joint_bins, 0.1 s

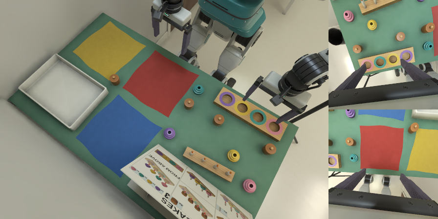R joints 98 19 -84 94 -82 98 -104, 436 -39 941, 0 0 -100, 0 -100 0, 128. L joints -33 123 25 103 115 -73 25, 428 392 904, 0 0 -100, 0 -100 0, 128. Torso joints 282. Base. Camera 871 289 1590, -28 -23 -93, -64 77 0

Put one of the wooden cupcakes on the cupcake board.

128 128 128 129 128 128 129 255 130 127 127 129 127 128 129 255 128 146 128 128
